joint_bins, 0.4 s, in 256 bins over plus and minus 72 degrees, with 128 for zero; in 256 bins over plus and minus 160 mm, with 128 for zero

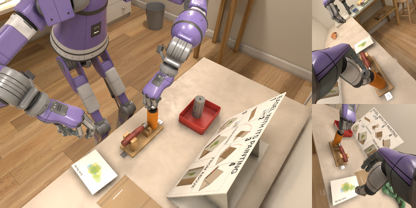R joints 34 67 9 105 90 -82 -30, 439 -370 222, 0 0 -100, 72 70 0, 51, tips 15 14 124, 24 80 125, 7 80 125, -10 40 66. L joints 109 20 -97 88 103 -48 -30, 473 -87 148, 0 0 -100, 1 100 0, 10, tips 15 -29 124, 15 -63 126, 6 -46 62, -10 -43 55. Torso joints 453. Base. Camera 887 -520 803, -46 50 -74, 72 69 2

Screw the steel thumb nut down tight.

128 128 128 128 128 128 128 134 128 128 128 128 128 128 128 128 128 128 128 128 121 117 139 104 144 98 75 29 128 139 131 126 116 131 128 128 128 128 128 128 128 128 128 128
